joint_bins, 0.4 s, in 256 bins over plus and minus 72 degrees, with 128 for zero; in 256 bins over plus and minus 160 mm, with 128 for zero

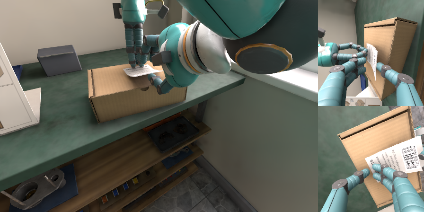R joints 84 42 -64 68 85 -90 -114, 563 -163 890, -6 4 -100, -91 40 7, 6, tips 0 -12 144, 12 11 147, -12 11 147. L joints 114 -5 -108 88 44 -91 131, 456 -157 910, 88 5 -47, -47 4 -88, 22, tips 0 20 146, 12 -19 146, -12 -18 146. Torso joints 470. Base. Head -27 38. Camera 183 -39 1034, 70 -36 -61, -45 -89 0

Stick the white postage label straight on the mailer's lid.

128 128 128 128 128 128 128 46 128 129 128 128 128 128 128 128 128 128 129 128 128 128 129 127 25 128 121 126 128 131 127 128 132 127 128 128 128 128 128 128
